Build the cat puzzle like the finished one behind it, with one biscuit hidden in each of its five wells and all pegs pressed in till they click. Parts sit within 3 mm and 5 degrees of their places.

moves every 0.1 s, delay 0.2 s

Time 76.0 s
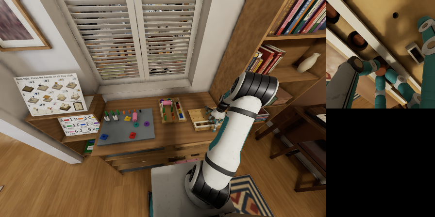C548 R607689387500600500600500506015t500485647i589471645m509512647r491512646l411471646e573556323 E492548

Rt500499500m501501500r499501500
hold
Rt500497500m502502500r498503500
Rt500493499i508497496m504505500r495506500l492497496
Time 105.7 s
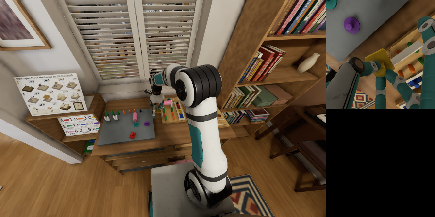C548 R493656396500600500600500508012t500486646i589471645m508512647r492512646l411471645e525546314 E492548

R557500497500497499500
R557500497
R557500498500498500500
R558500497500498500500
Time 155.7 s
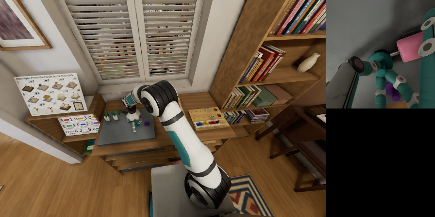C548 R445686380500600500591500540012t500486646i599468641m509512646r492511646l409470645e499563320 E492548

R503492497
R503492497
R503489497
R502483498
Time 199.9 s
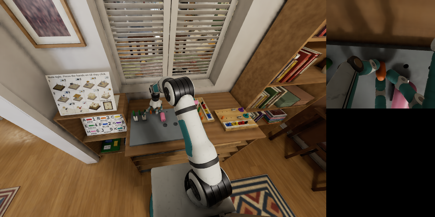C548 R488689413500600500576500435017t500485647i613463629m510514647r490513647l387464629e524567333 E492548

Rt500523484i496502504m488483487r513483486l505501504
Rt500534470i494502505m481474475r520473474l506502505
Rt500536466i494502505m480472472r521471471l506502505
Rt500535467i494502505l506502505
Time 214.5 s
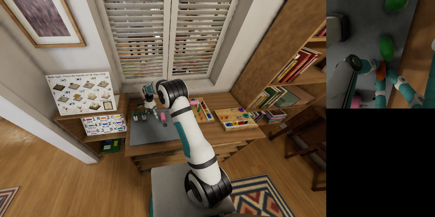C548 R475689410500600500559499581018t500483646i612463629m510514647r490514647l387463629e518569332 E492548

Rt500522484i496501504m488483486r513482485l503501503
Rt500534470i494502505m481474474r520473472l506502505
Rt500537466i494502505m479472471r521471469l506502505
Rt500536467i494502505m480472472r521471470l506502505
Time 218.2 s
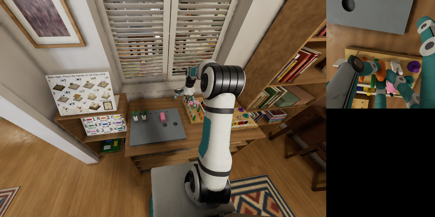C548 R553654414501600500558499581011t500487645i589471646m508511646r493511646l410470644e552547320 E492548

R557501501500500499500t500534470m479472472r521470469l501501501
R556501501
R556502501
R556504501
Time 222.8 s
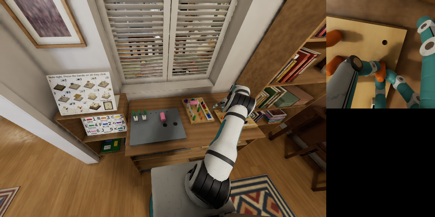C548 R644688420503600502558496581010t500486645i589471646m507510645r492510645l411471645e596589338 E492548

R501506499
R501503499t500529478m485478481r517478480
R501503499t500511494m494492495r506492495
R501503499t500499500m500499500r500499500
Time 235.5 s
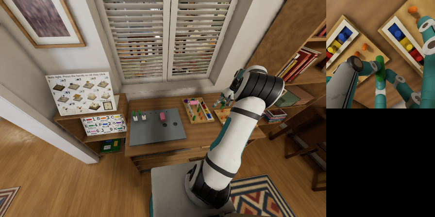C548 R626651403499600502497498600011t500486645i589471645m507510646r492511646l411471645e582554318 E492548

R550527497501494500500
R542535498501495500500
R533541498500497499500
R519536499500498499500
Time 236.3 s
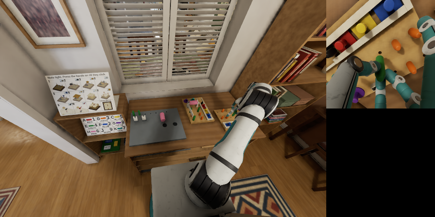C548 R657674402499600502484498599011t500486645i589471645m507510646r492511646l411471645e600577326 E492548

hold
Rm480470469r521472470
R502502500
R502502501
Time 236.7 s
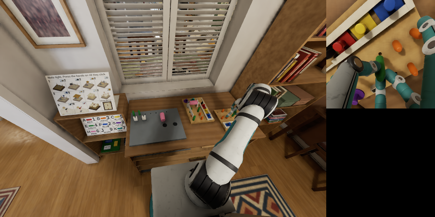C548 R657675402500600502484498599011t500486645i589471645m507510646r492511646l411471645e600577326 E492548

hold
hold
hold
R501507499501500501500
R501513499502500502500
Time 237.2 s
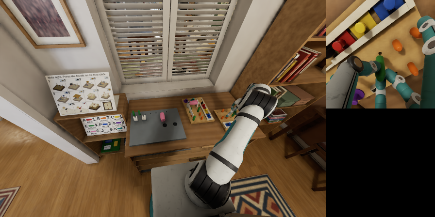C548 R657675402500600502484498599010t500486645i589471645m508510646r492511646l411471645e601577326 E492548

R501515499
R501513499
R501508500
hold
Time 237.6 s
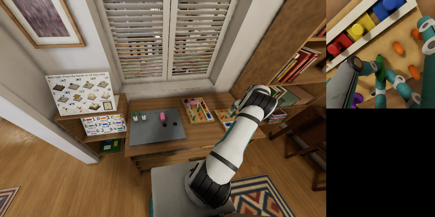C548 R657679402498600503484496599010t500486645i589471645m508510646r492511646l411471645e601579327 E492548

hold
R501508499t500533472
R501512499
R501514499
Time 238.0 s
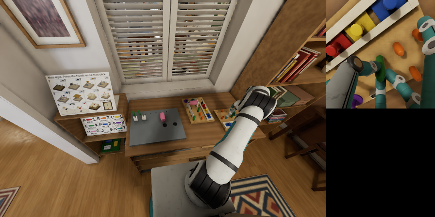C548 R657680403498600504484496599010t500486645i589471645m508510646r492511646l411471645e602579327 E492548

R500517499
R500520499t500535469m479472471r520473473
R500520500
R501519500
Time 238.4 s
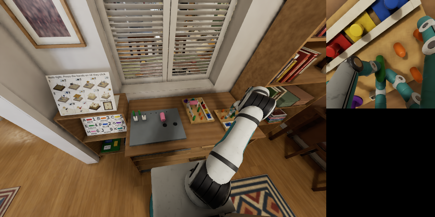C548 R657682403498600504484496599010t500486645i589471645m508510646r493510645l411471645e602580328 E492548

hold
hold
R500515499
R500511499
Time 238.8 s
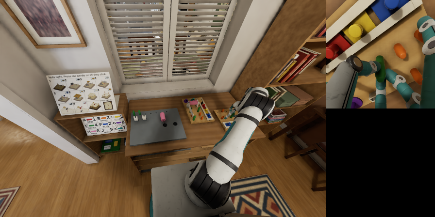C548 R658682404499600504484496599010t500486644i589471645m508510646r493510645l411471645e603581329 E492548

R500507499
R500504499t500528479m483477480r515478481
R501503499t500510494m494492494r506492494
Rt500499500m500499500r501500500
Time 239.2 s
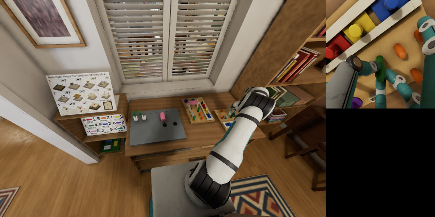C548 R657682403498600504484496599010t500486644i589471645m508510646r493511645l411471645e602581328 E492548

Rm500500499r500500499
Rr500500499
Rt500500499m500500499r500500499
Rt500498500i502500499m502502500r499502500l498499499
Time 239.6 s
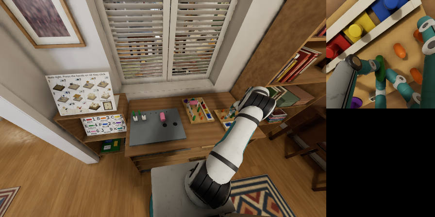C548 R657682402498600504484496599014t500484645i589471645m509511646r492512646l411471645e602580327 E492548

Rt500497500m502502500r499502500
Rm502502500r499502500
Rt500500499m500501500
R501501500t500500501i508497496m501503500r498502500l492497495
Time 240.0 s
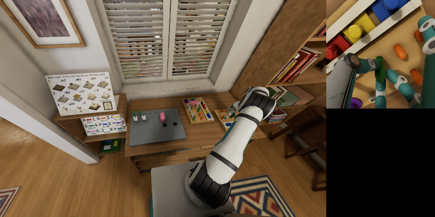C548 R657683402498600503484496599018t500482645i590471644m510513646r491514645l410471645e602580327 E492548

Ri515495491r498502501l487496492
Rt500499502m502503501l487496492
Rt500498501i511496492l488496491
Ri509497493r499501501l490497492
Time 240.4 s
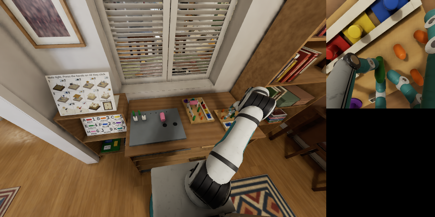C548 R657683402498600504484496599023t500481646i601468639m511516646r489516646l400468639e602580327 E492548

R501500499
R501493499i504498496l496498496
R501484500i502499498l498499498
R500474500
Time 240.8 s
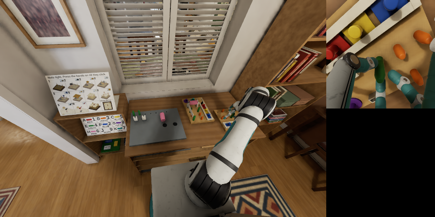C548 R657683402498600504484496599026t500479646i610464631m512517647r488517647l389464631e602580327 E492548

R495468500500499500500
R480467500500498500500
R463470500500497500500t500499500
R452477501500496500500
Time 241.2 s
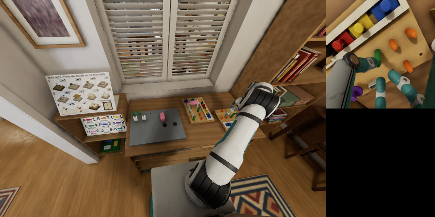C548 R654670402498600504483496598026t500479646i613463629m512517647r488517647l387463629e600575325 E492548

R448486501499496500500
R446493501499496500500
R445496500500495501500
R445499500500495501500
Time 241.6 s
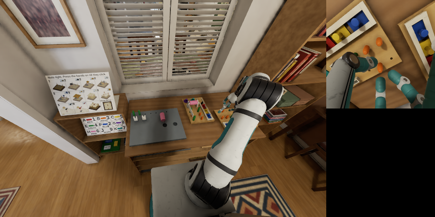C548 R633661403499600503478497597026t500478646i613463629m512517647r488517647l387463629e588560321 E492548

R445501500499496500500
R445501501499495500500
R445500501500495501500
R445501501500496501500
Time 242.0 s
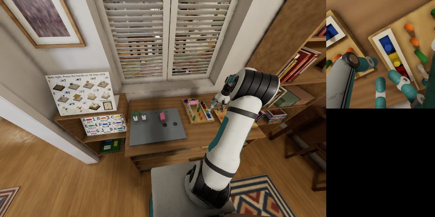C548 R609660403499600503471497596026t500478646i613463629m512517647r488517647l387463629e577551318 E492548

R445501500500496500500
R445501500500495500500
R445501501500495501500
R445501501499495501500
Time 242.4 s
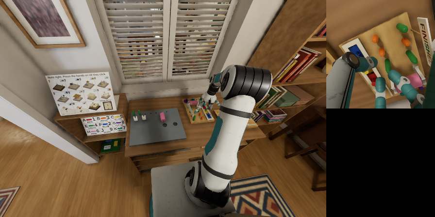C548 R584660403500600503465497593026t500478646i613463629m512517647r488517647l387463629e566546316 E492548

R445501500499495501500
R445501500500496501500
R445501501500496500500
R444501501500495500500
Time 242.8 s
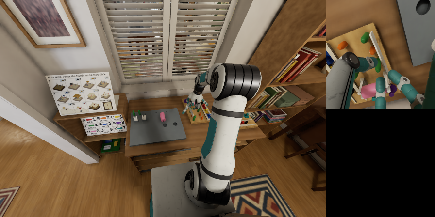C548 R560660403499600502458498591026t500478646i613463629m512517647r488517647l387463629e557544314 E492548

R445501500500495501500
R445500500500495501500
R445500500500496501500
R445501500500496501500
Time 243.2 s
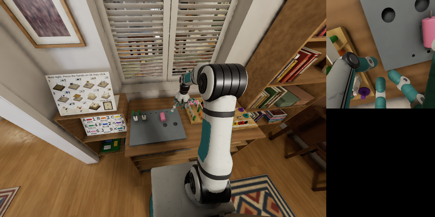C548 R539661403500600502453498588026t500478646i613463629m512517647r488517647l387463629e548544314 E492548

R445501501500495500500
R445501501500495500500
R445500500500495501500
R446500500500495501500
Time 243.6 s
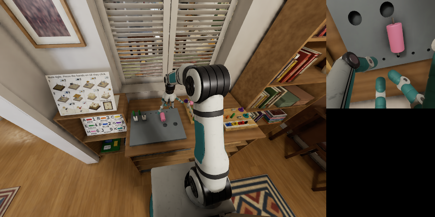C548 R511661404500600501446499584026t500478646i613463629m512517647r488517647l387463629e539545315 E492548

R446501500500496501500
R445501500500496501500
R445500500500495500500
R445500500500495500500
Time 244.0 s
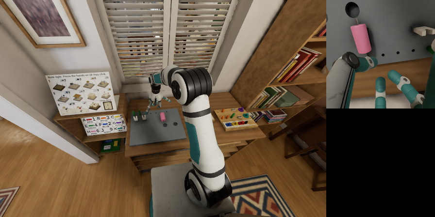C548 R487661404500600501441499581026t500478646i613463629m512517647r488517647l387463629e530549318 E492548

R445501500499495501500
R445502500499495501500
R446505500500496501500
R449511499501496500500
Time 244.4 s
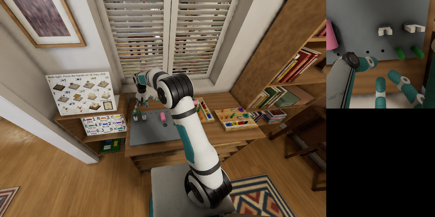C548 R462661404500600500435500576026t500478646i613463629m512517647r488517647l387463629e518557321 E492548

R454518499500496500500
R470521499500497501500
R487520499
R498511499
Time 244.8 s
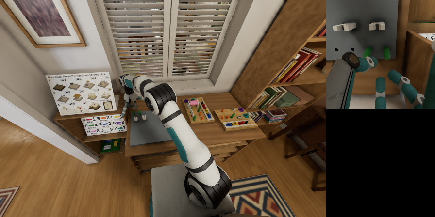C548 R440667404501600500431501572027t500478646i613463629m512517647r488517647l387463629e506570325 E492548

hold
hold
hold
R503506498
R503513498
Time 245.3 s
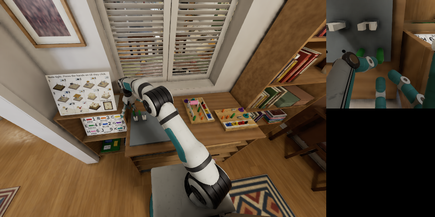C548 R438671404500600500430500572027t500478646i613463629m512517647r488517647l387463629e504574326 E492548

R503522499
R503526499
R502523499
R502514498
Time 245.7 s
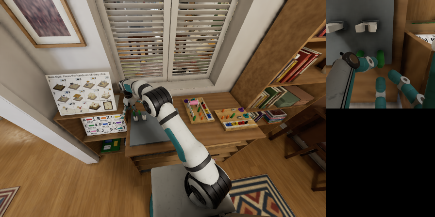C548 R438674404500600500430500572027t500478646i613463629m512517647r488517647l387463629e503576327 E492548

R502507498
hold
hold
hold
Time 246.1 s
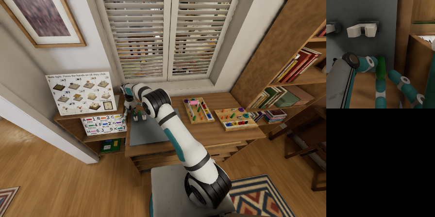C548 R439683404500600500430500572027t500478646i613463629m512517647r488517647l387463629e502579329 E492548

Rt500503500m498497500r502497500
Rt500505500m497496500r503496500
Rm497496500r503496500
Rt500505500m497496500r503495500
Rt500505500m497496500r503495500
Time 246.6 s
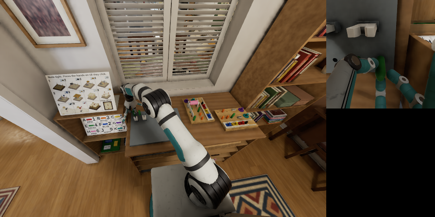C548 R439683404500600500430500572020t500482647i613463629m511514647r490514647l387463629e502579329 E492548

Rt500501500m496495500r502497500
Rt500508495i499500501m495493495r505493495l501500501
Rt500524483i495502504m487482484r514482484l505502504
Rt500536469i494502505m481474473r520473473l506502505
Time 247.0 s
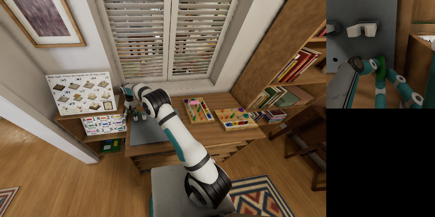C548 R439683404500600500430500572015t500484648i613463629m509512648r491512648l387463629e502579329 E492548

Rt500537466i494502505m479472471r521472470l506502505
Rt500536467i494502505r520472471l506502505
Rt500536468i494502505l506502505
Rt500535469i494502504l506502504
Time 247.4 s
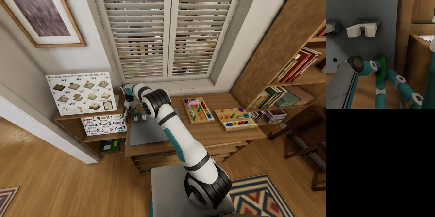C548 R439683404500600500430500572011t500486645i607465634m508510646r493510646l393465634e502579329 E492548

Ri494502504l506502504
Ri494502504l506502504
R502495498i493502504l507502504
R502487498i493502504r520471471l507502504
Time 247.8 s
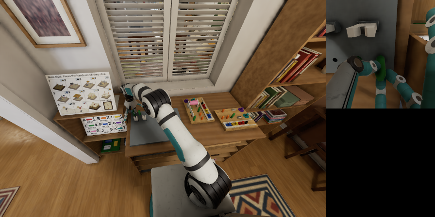C548 R439683404500600500430500572011t500486645i599468640m508510646r493511646l401468640e502579329 E492548

R504475498
R507463498i496502502l505502502
R515455499
R526454500500501500500
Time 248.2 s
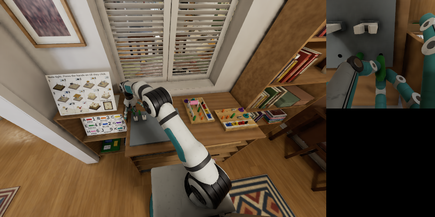C548 R439678404500600500430500572011t500486645i592470644m508510646r493510646l407470644e503576327 E492548

R538460501
R546468502500502500500
R552477502
R555484502500502500500
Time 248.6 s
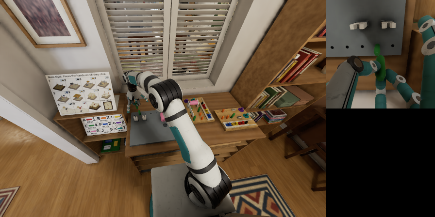C548 R451657405500600501431499573011t500486645i590471645m508510646r493510646l411471645e511564323 E492548

R557489502500502500500
R558493502500502499500
R558496502500502499500
R558498502500502500500
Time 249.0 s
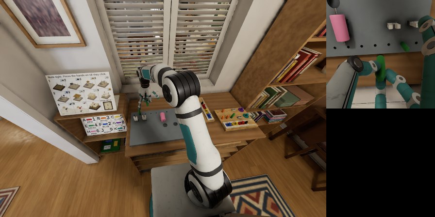C548 R474651407499600501434499575011t500486645i590471645m508510646r493510646l411471645e523553319 E492548

R558499502500503500500
R559499502
R559500501500502499500
R558499502500502500500
